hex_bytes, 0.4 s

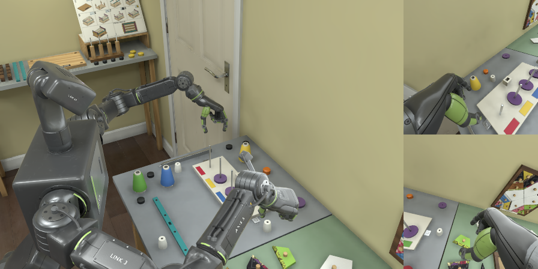R 183 783 792, -7 95 30, 97 0 23, 41, tips 15 9 125, 15 86 126, 6 44 74, -10 40 66, -21 39 59. L 27 827 1295, 4 93 -36, -99 -1 -14, 38, tips 15 -10 124, 15 -84 125, 6 -44 74, -10 -41 66, -21 -39 60. Base. Camera 978, -2 55 84, 100 3 0

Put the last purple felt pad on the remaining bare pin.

800800800800800800927800800800800800800800800800800800800800800800AA5517A5B854848709947800800800800800800800800800800800800800800800800800800
